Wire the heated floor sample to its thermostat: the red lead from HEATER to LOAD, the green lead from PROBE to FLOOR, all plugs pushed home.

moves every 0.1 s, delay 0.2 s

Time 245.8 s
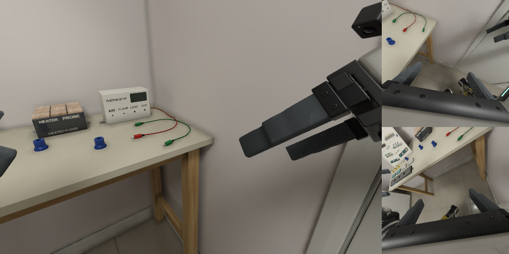C523 R524528297436567537574539555110e617499235 L455519288549568555573503431110e373518228 E502523

hold
B497500504
B491500514
B481500528
B472499541
R499499499 L499499498 B464498553
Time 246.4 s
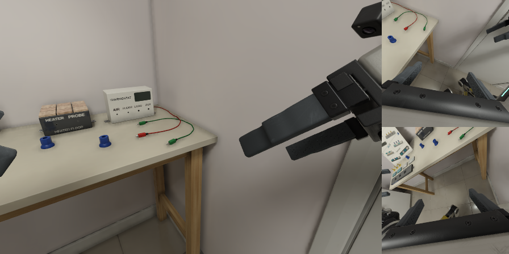C523 R524528297436567537574539555110e617499235 L455519288549568555573503431110e373518228 E502523

B458497562
B454497569
L500500499 B452497573
R500500500 B451497574
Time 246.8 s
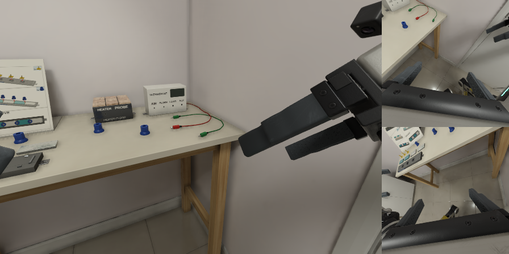C523 R524528297436568537574539555110e618499234 L455519288549568555573503431110e373518234 E502523

B452497572
L500500500 B455497567
B460497560
B467498551
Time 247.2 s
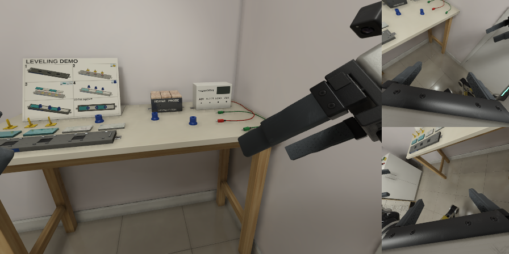C523 R524528297436568537574539555110e618499235 L455519288549568555573503431110e373518234 E502523

L501500501 B475499539
B483500526
B492500512
R501501500 L501501501 B502500504
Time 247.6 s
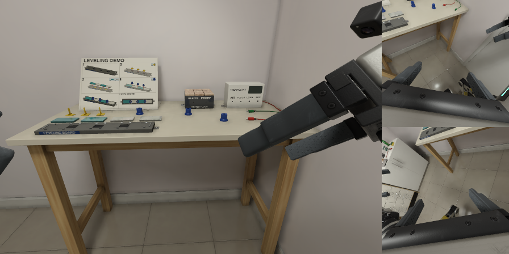C523 R524528297436568537574539555110e617499235 L455519288549568555573503431110e373518231 E502523

L501501502 B512500505
B522500510
R500500501 B531500516
B539501521
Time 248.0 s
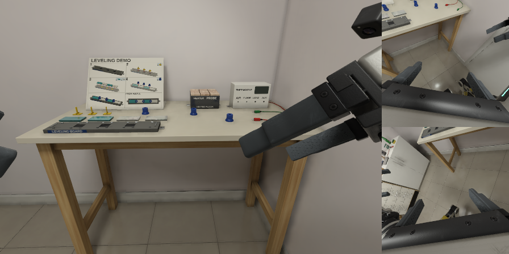C523 R524528297436567537574539555110e617499233 L455519288549568555573503431110e373518228 E502523

B547501525
R499500501 L499500500 B554502528
B559502531
B563502533
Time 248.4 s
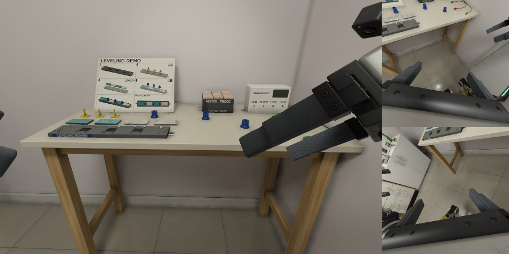C523 R524528297436567537574539555110e617499231 L455519288549568555573503431110e373518227 E502523

B566502535
B568502536
B569502536
B568502535
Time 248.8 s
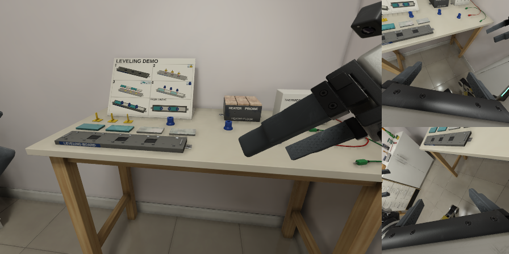C523 R524528297436567537574539555110e617499230 L455519288549568555573503431110e373518226 E502523

B566502534
B562502532
B556502530
B550502527
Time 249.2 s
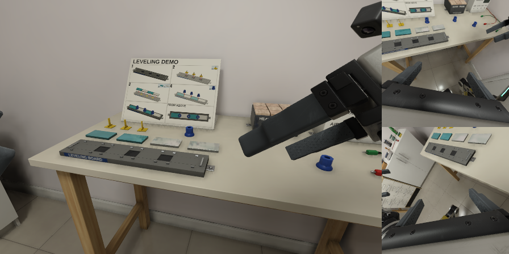C523 R524528297436567537574539555110e617499230 L455519288549568555573503431110e373518226 E502523

B543501523
B536500518
R501500499 B527500514
B517500509
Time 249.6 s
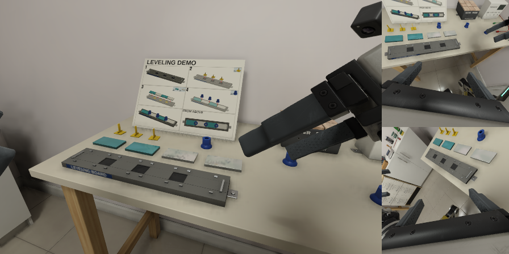C523 R524528297436568537574539555110e617499232 L455519288549568555573503431110e373518227 E502523

B507500504
hold
hold
hold
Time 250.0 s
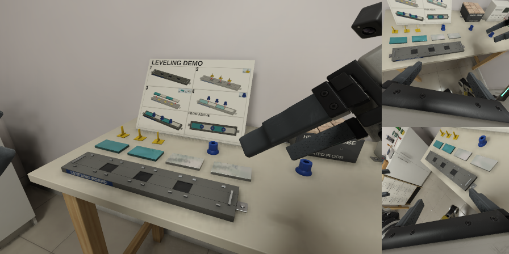C523 R524528297436568537574539555110e617499235 L455519288549568555573503431110e373518228 E502523

L501500501
hold
L500500500
hold
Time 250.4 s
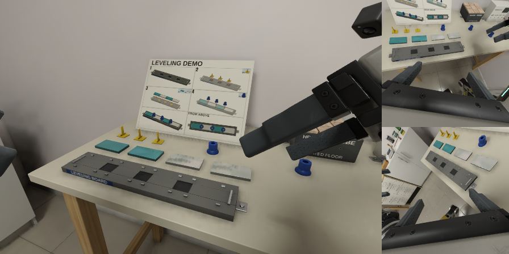C523 R524528297436567537574539555110e617499235 L455519288549568555573503431110e373518228 E502523

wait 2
E487499
E461498
E427496
E395495
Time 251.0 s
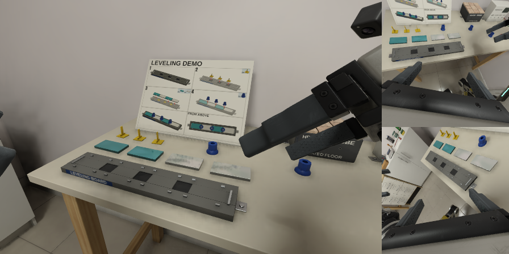C523 R523528297436567537573539556110e617499236 L454519288548568555573503432110e373518227 E501522

E373494
E365494
E373494
E396495
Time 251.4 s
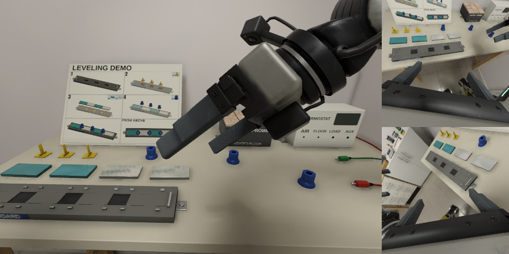C521 R495529301427567510546539580110e605500280 L435520266524568569594503465110e382518179 E479521

E430496
hold
hold
hold
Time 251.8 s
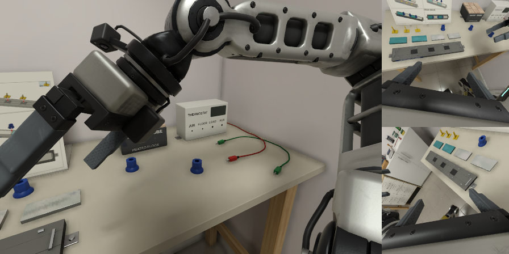C520 R460529290431567475504539592110e568500322 L424520231489568573599503512110e417519130 E451520

hold
hold
hold
R501500502500500500490
R506503510500497500500
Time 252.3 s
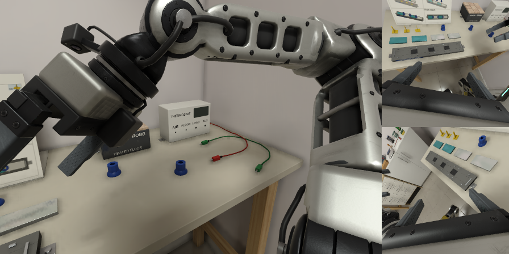C520 R457529288432567471499539592110e563500326 L423520227485568572598503518110e423519126 E448520

R513505520501494499482
R520508532501492499500
R524510540502490500491
R527512544503490501500
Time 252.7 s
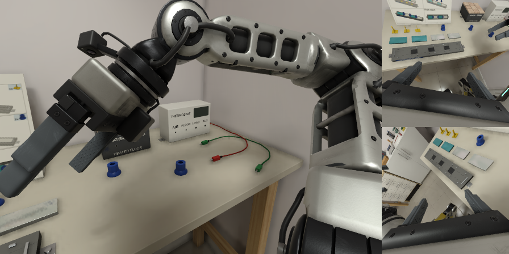C520 R461531294434568468494538592090e565506328 L423520227485568572598503518110e423519126 E448520

R527513544503491501490
R527514543503491502500
R527514543504492503490
R528515544505493504500
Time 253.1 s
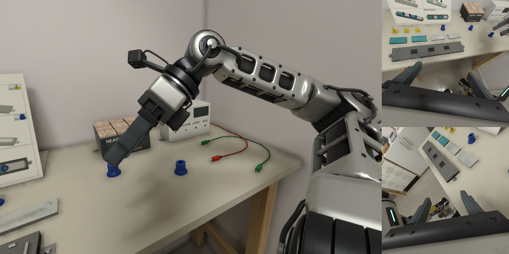C520 R472536313438568461480535592071e572525332 L423520227485568572598503517110e423519126 E448520

R528515543505493504491
R528516543505494504500
R528516543505494504490
R529516542505495504500e503516496
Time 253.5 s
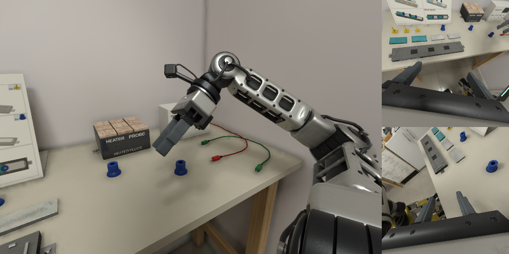C520 R485543331438566458468528591052e575542332 L423520227485568572598503517110e423519126 E448520

R530516541506495505493
R531515541507495505500
R532514541507495505500
R533514540507496504500
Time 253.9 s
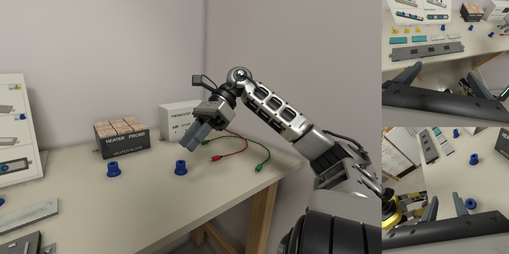C520 R497550349436565458459518589035e577551330 L423520227485568572598503517110e423519126 E448520

R534514539506496504500
R532512537506496504500
R529510533506496503500
R522507524505497502500
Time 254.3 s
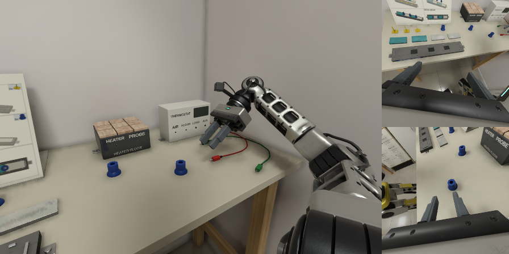C520 R512556366435563459452507587035e576553330 L423520227485568572598503518110e423519126 E448520

R514504516504498501500
R506501508
R502500503
hold
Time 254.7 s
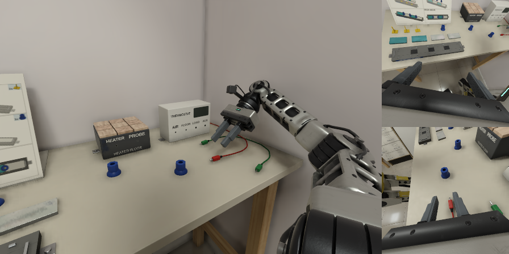C520 R520559375434564460448500585035e576547332 L423520227485568572598503518110e423519126 E448520

hold
R497509502501501500500
R495519503502501500500
R497526502500501500500
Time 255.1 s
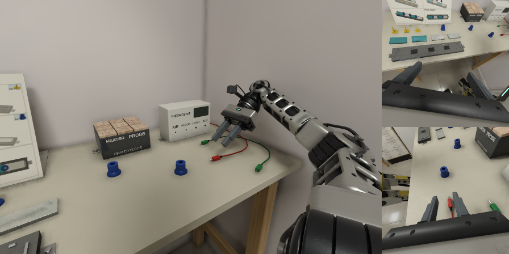C520 R520559376434564460448500585035e576546332 L423520227485568572598503518110e423519126 E448520

R498526500499501499500e503509496
R499520500
R499512500
R500506500
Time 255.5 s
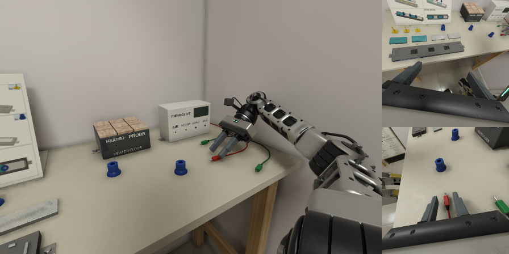C520 R519569376434565461449500586035e576550331 L423520227485568572598503518110e423519126 E448520

hold
R500500500
R500500500500500500464
hold
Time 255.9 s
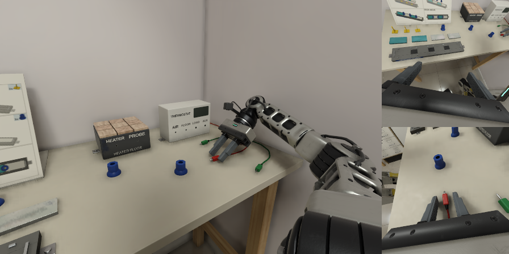C520 R519572376434565461449500586035e577552330 L423520227485568572598503518110e423519126 E448520

hold
hold
R500499500
R501492498500501501500
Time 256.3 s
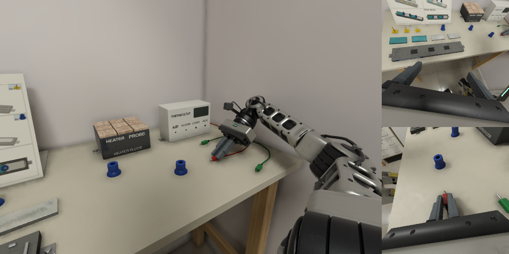C520 R519572376434565461449500586012e577552330 L423520227485568572598503518110e423519126 E448520

R501483493
R503474484499501503500
R506468476499502506500e506521490
R509467470499503508500e511520485
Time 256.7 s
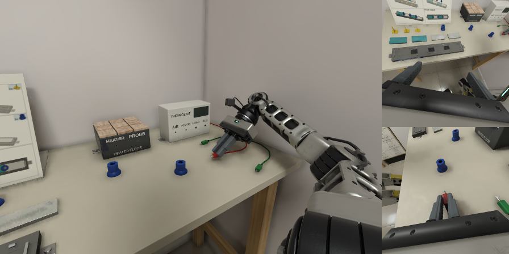C520 R519567374433564462450499587012e577553330 L423520227485568572598503518110e423519126 E448520

R510469467498503507500e515513482
R510470465498503507500e516509481
R509469465498502507500e514508482
R507468465498502506500e513504484
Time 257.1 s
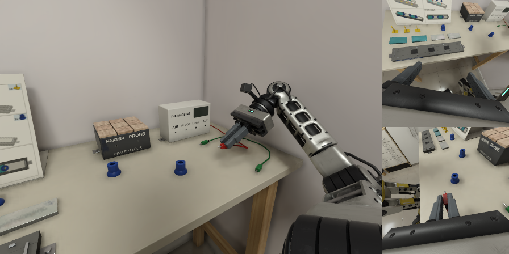C520 R523553361425556465455496589012e581561324 L423520227485568572598503518110e423519126 E448520

R504466467498502506500e509503489
R502464469499503505500e503503495
R500462471499503505500e500499500
R499461473499502505500
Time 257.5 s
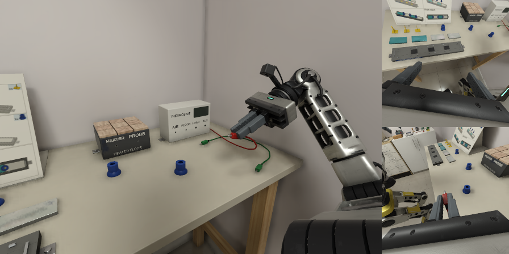C520 R526539347419548468460494591012e587564317 L423520227485568572598503518110e423519126 E448520

R498461474498502504500
R496460475498502503500
R495459476499502503500
R495459478499503502500
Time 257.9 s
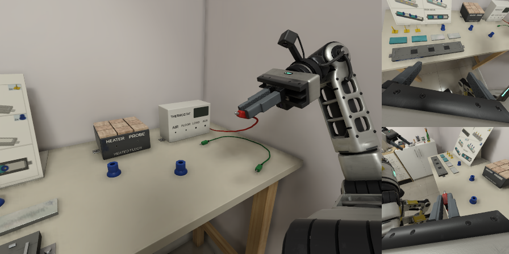C520 R525522335415543471464493593012e586562318 L423520227485568572598503518110e423519126 E448520

R495460478499503501500
R494459478499502501500
R493459479499502501500
R493459480499502499500
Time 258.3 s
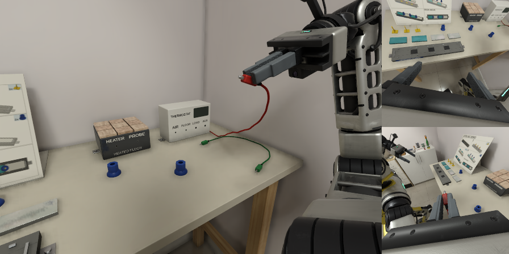C520 R523504325413541474468493595012e583553324 L423520227485568572598503518110e423519126 E448520

R493459480499502498500
R493459480499502498500
R492459481500502498500
R492460481500502497500
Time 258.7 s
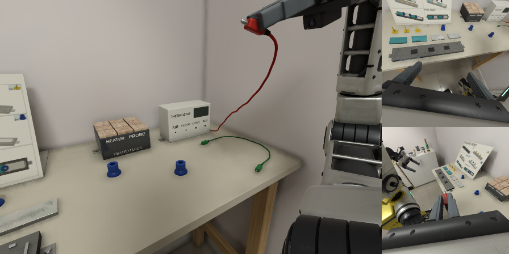C520 R520486316413542476471495596012e578537330 L423520227485568572598503518110e423519126 E448520

R492460482499502496500
R492462483499502495500e479454494
R492466485499502495500
R493472487500501496500
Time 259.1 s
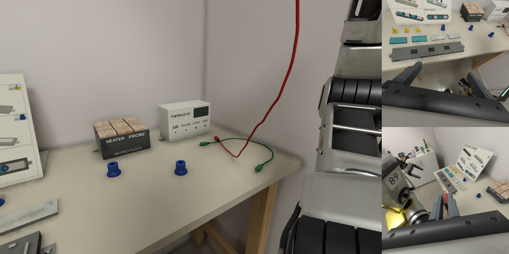C520 R517469308415547478474498596012e571517330 L423520227485568572598503518110e423519126 E448520

R495478490500501496500e492472485
R497485494e497481487
R498490496500501499500e500489491
hold
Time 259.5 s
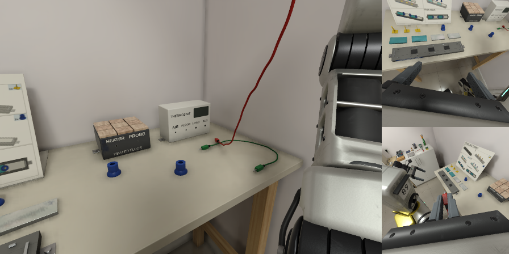C520 R514457303418553479475500597012e564500325 L423520227485568572598503518110e423519126 E448520

hold
hold
hold
hold
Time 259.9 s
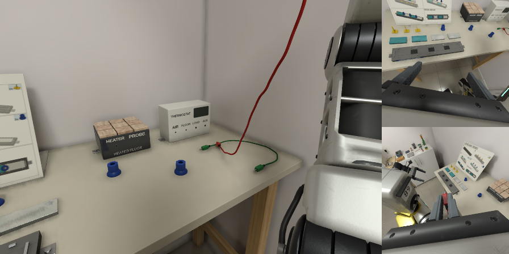C520 R514455302418553480476500597012e564497323 L423520227485568572598503518110e423519126 E448520

hold
hold
hold
hold
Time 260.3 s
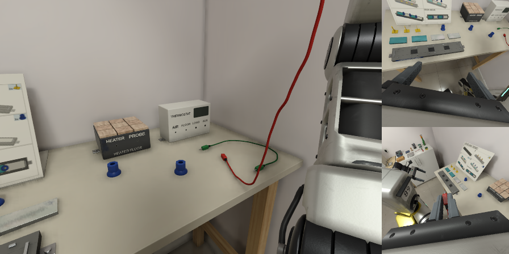C520 R514455302418553480476500597012e564498323 L423520227485568572598503518110e423519126 E448520

hold
hold
hold
hold
